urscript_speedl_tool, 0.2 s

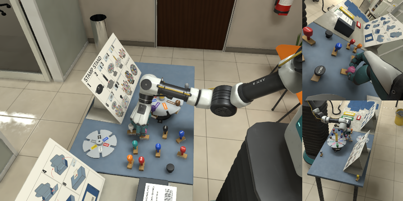R -42 825 632, 0 100 0, -37 0 -93, 20, tips 16 32 123, 23 66 125, 6 66 124, -10 40 65, -21 39 59. Base. Camera 888, -1 71 71, 100 1 0

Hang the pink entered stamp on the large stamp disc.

speedl(in_tool([-0.001, 0.000, 0.003, 0.00, 0.00, 0.00]), a=5)
rq_move(202)
set_thumb([-0.002, -0.019, 0.007])
set_index([0.001, 0.006, 0.002])
set_middle([0.000, 0.010, 0.004])
set_ring([0.000, 0.000, 0.000])
set_little([0.002, 0.000, 0.005])
set_base([0.000, 0.000, 0.00])
